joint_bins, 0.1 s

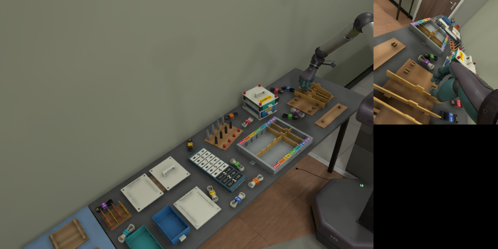R joints 30 69 11 72 30 62 -135, 552 -90 101, 0 7 -100, -1 100 7, 14, tips 15 32 124, 24 61 126, 7 62 125, -10 41 66, -22 40 59. Torso joints 827. Base. Camera -277 1386 1298, 63 -41 -66, -63 -77 -12

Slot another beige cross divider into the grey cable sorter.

128 128 128 128 128 128 128 38 128 128 128 128 128 128 128 128 128 128 128 128 128 128 128 128 128 128 128
